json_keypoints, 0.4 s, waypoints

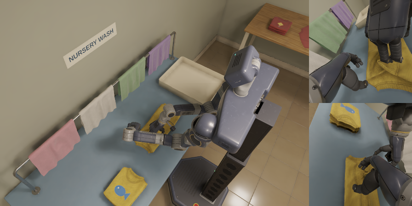R 374 135 894, -9 -15 -98, 52 84 -17, 58, tips 15 10 124, 24 83 125, 6 83 125, -10 40 66, -21 40 59. L 502 200 884, 4 -7 -100, -45 89 -8, 52, tips 15 -13 125, 24 -80 125, 6 -80 125, -10 -40 66, -22 -39 59. Base. Camera -16 781 2218, 34 -51 -79, -82 -58 3
{"right": {"points": [384.5, 152.6, 1011.8, 353.7, 102.0, 900.4, 393.9, 167.2, 886.9], "thumb": [15.2, 10.2, 124.0], "index": [23.7, 83.0, 125.3], "middle": [6.1, 83.0, 125.0], "ring": [-9.6, 40.2, 65.6], "little": [-21.1, 39.6, 59.0]}, "left": {"points": [498.0, 208.6, 1003.4, 485.9, 231.6, 880.9, 518.7, 167.7, 886.8], "thumb": [14.8, -13.1, 124.6], "index": [24.0, -80.2, 125.5], "middle": [6.4, -80.1, 125.2], "ring": [-9.9, -39.9, 66.3], "little": [-21.5, -38.6, 59.2]}, "base": [0.0, 0.0, 0.000]}

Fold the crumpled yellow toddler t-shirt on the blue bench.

{"right": {"points": [379.2, 223.0, 976.3, 362.9, 168.2, 863.9, 384.3, 241.6, 851.7], "thumb": [15.3, 10.3, 124.0], "index": [23.7, 83.2, 125.3], "middle": [6.1, 83.1, 124.9], "ring": [-9.6, 40.1, 65.6], "little": [-20.9, 39.6, 59.1]}, "left": {"points": [493.4, 220.7, 977.3, 489.8, 235.3, 852.9, 508.2, 166.7, 865.1], "thumb": [14.9, -12.9, 124.4], "index": [24.0, -80.2, 125.4], "middle": [6.4, -80.2, 125.1], "ring": [-10.0, -39.8, 66.3], "little": [-21.1, -38.6, 59.0]}, "base": [0.1, 0.2, 0.000]}
